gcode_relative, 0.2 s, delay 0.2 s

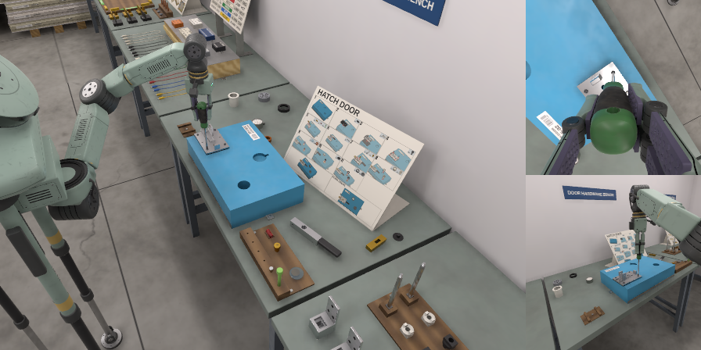R 696 183 260, 0 0 -100, -82 58 0, 30. Base. Camera 349 -979 1042, 33 67 -67, 89 -45 0

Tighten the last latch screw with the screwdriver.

G91 G1 X-0.1 Y0.4 Z0.1 A0.2 B-0.2 C-8.8 S1.1
